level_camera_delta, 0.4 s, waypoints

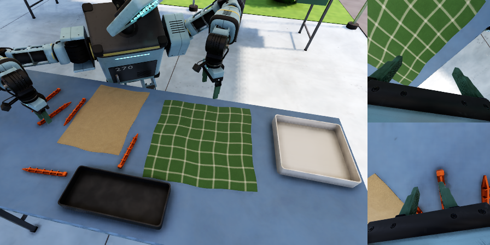R -602 709 612, 0 100 -1, -87 1 49, 42. L 135 602 722, 0 100 0, -33 0 94, 110. Base. Camera 750, 2 76 65, 100 -3 0

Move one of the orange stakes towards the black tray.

R525455557 L500500500 B500500500
